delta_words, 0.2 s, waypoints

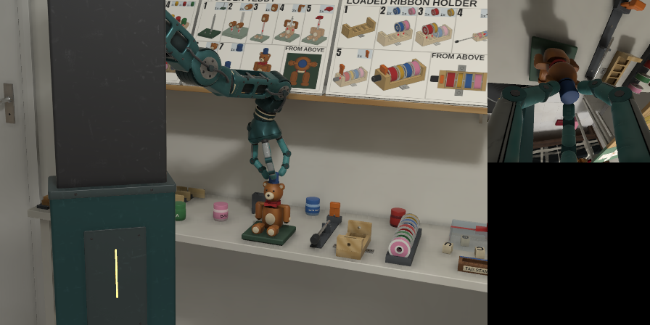R 92 466 1732, 24 96 -17, 77 -30 -56, 29, tips 0 -23 152, 20 11 152, -20 11 152. Base. Camera 641, 1 24 97, 100 -2 0

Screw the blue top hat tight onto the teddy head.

R right 0 ccw 27 open 2t500499500i502501501m499501500 B500500500
